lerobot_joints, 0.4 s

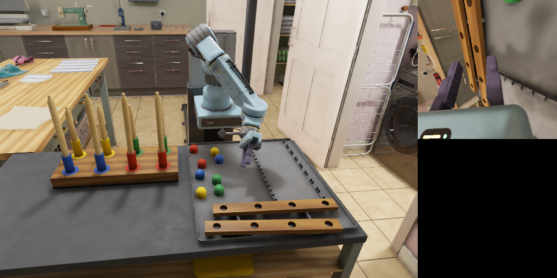R joints 24 53 45 101 -133 59 -11, 720 -7 961, 71 -30 -64, -69 -10 -72, 36. Torso joints 548. Base. Camera 1456 -220 1478, -86 11 -49, 12 99 1
{"j1.pos": 23.6, "j2.pos": 53.0, "j3.pos": 45.0, "j4.pos": 100.9, "j5.pos": -133.1, "j6.pos": 58.7, "j7.pos": -11.0, "grip.pos": 50, "t1.pos": 547.6, "forward.pos": 0.0, "left.pos": 0.0, "turn_left.pos": 0.0}

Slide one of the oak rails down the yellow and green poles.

{"j1.pos": 24.4, "j2.pos": 62.3, "j3.pos": 51.3, "j4.pos": 93.9, "j5.pos": -146.9, "j6.pos": 51.7, "j7.pos": 0.9, "grip.pos": 50, "t1.pos": 549.5, "forward.pos": 0.0, "left.pos": 0.0, "turn_left.pos": 0.0}
